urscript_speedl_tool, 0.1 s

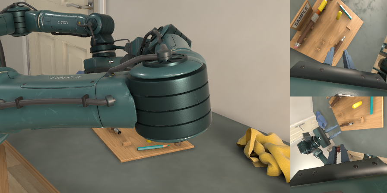R -38 265 859, -43 56 71, 6 80 -60, 13. L -80 365 990, 17 93 -33, -67 -13 -73, 28. Base. Camera 1226, 1 33 94, 100 -3 0

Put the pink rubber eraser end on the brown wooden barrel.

speedl(in_tool([-0.029, 0.005, -0.060, -0.49, 0.01, -1.09]), a=5) # right
rq_move(255) # right
speedl(in_tool([-0.013, 0.001, 0.052, 0.18, -0.95, 1.11]), a=5) # left
rq_move(189) # left
set_base([0.000, 0.000, 0.00])
